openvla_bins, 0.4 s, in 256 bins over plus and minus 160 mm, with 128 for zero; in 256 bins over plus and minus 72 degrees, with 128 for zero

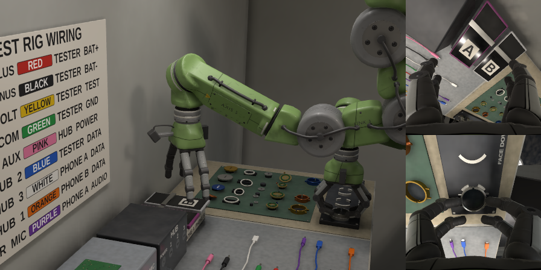R 340 199 1414, -2 96 29, 95 10 -28, 39, tips 18 -27 131, 18 28 131, -18 21 129, -18 -21 129. L -38 111 1304, -2 96 29, -37 -28 89, 126, tips 18 74 147, 18 -74 147, -18 -74 147, -18 74 147. Base. Camera 1412, 2 -96 -29

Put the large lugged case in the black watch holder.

128 130 129 128 128 128 49 128 126 129 128 132 130 128 128 128 128 128 128 128 128 128 128 128 128 255 128 128 128 128 128 128 128 128 128 128 128 128 128 128 128
